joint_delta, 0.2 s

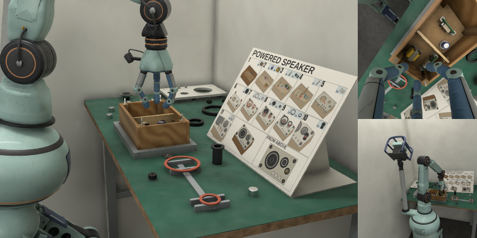R joints 23 -2 131 6 43 -39, 283 -124 137, -1 1 -100, 98 20 0, 43, tips 0 -30 147, 25 15 147, -25 14 147. Torso joints 209. Base. Camera -62 -1243 481, 33 89 -32, 94 -34 0

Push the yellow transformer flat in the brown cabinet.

R533510492489495740499i500500500m500500500 B500500500
